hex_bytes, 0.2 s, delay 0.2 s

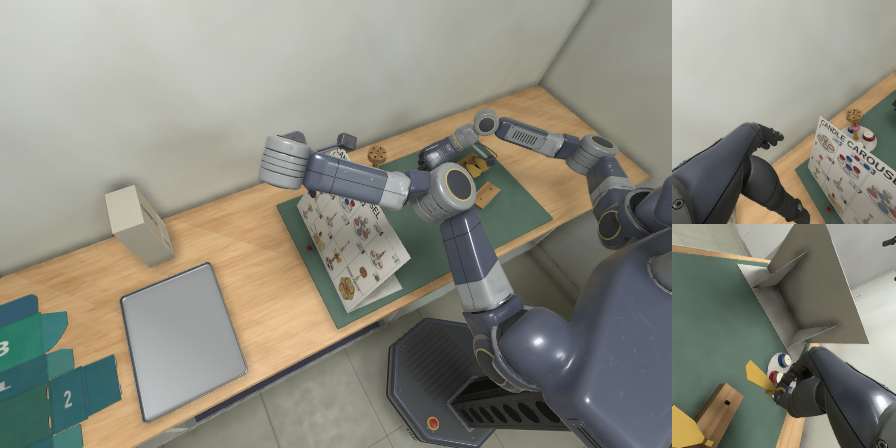R 328 850 714, -21 94 27, -81 -1 -58, 0, tips 15 40 124, 17 55 126, 6 44 66, -10 40 59, -21 40 54. L -43 563 471, 17 97 15, 28 10 -96, 96, tips 15 12 123, 21 -106 124, 4 -106 125, -13 -107 122, -28 -104 102. Base. Camera 981, 3 86 51, 100 -4 0

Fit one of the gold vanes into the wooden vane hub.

69A96F6F27F0801872FFF80D7F880180080080080080E7EE7F48097FC7FC80B7E9800800800800800800000800800800800800800800800800800800800800800800800800800
